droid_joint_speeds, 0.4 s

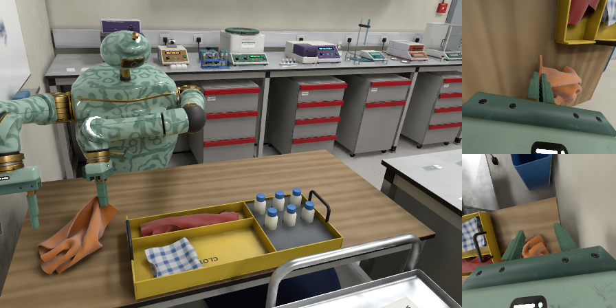R joints 123 33 -93 60 -120 98 -3, 735 -284 985, 37 2 -93, 0 -100 -2, 59. L joints 115 -7 -93 88 -138 107 138, 513 -116 869, 37 0 -93, 90 -24 36, 3. Torso joints 167. Base. Camera 1425 -75 1462, -84 33 -44, 34 94 5

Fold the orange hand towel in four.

[-0.01, 0.00, 0.00, -0.02, 0.01, -0.01, -0.01, 0.47, 0.00, -0.01, 0.00, -0.02, 0.00, 0.00, -0.01, 0.97, 0.000, -0.107, 0.147, 0.013]
